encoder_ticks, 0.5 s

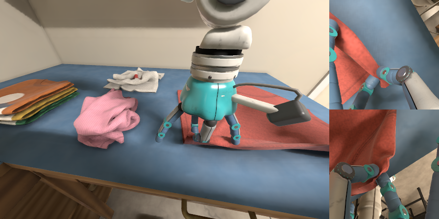R joints 30 76 -25 133 86 -101 -128, 311 -347 116, -5 -1 -100, -99 -11 5, 0, tips 0 -18 122, 85 0 118, 0 -5 123, -75 0 122. L joints 101 16 -99 101 -82 61 -73, 311 -31 50, -8 -1 -100, -99 -11 8, 0, tips 0 -4 119, 75 0 122, 0 -17 120, -76 0 122. Torso joints 425. Base. Head 9 37. Camera 163 13 231, 79 12 -61, 15 -99 0
2388,2909,1765,3564,3024,898,586,0,0,-18,122,85,0,118,0,-5,123,-75,0,122,3194,2232,917,3201,1118,2738,1213,0,0,-4,119,75,0,122,0,-17,120,-76,0,122,425,0,0,2048,2145,2471

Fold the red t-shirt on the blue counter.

2603,2864,1585,3385,3058,898,535,0,0,6,106,85,0,118,0,-38,89,-75,0,122,3168,2248,940,3134,1183,2772,1106,0,0,-23,102,75,0,122,0,12,100,-76,0,122,425,0,0,2048,2145,2471
